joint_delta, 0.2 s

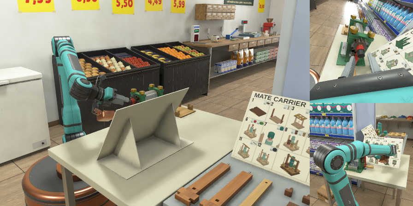R joints 36 -17 126 66 88 37, 489 -62 996, 45 80 -40, 83 -22 50, 38. Base. Camera 1225 -1089 1401, -45 83 -31, 88 48 0

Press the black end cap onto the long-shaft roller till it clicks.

R544496457487559524500 B500500500
